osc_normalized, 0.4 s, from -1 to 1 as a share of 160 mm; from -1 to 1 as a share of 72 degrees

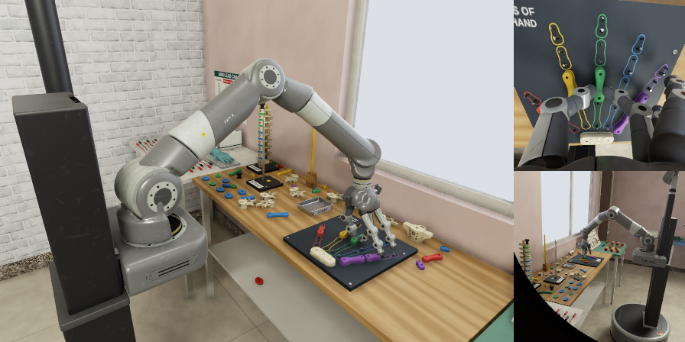R 688 -111 42, -1 -6 -100, -3 -100 6, 9, tips 0 -17 176, 30 113 166, 0 15 178, -30 113 166. Base. Camera -127 -684 644, 53 76 -37, 82 -58 0

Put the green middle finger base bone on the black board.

[0.001, 0.003, -0.014, 0.000, 0.000, 0.000, 1.00, 0.000, -0.006, -0.006, 0.000, 0.000, 0.000, 0.000, 0.000, 0.000, 0.000, 0.000, 0.000, 0.000, 0.000, 0.000]
